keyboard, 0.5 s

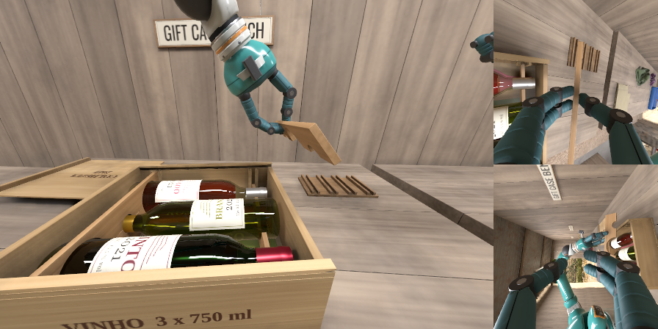R 306 -94 241, -91 0 41, 0 100 0, 24, tips 0 -21 145, 12 20 147, -12 20 146. L 69 37 342, 57 78 25, 80 -60 5, 2, tips 0 10 145, 12 -9 147, -12 -9 146. Base. Head 5 21. Camera 257, 0 35 94, 100 0 0

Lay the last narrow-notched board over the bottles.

R> r1 x1 L> a33 f30 s19 k2 j25 x2
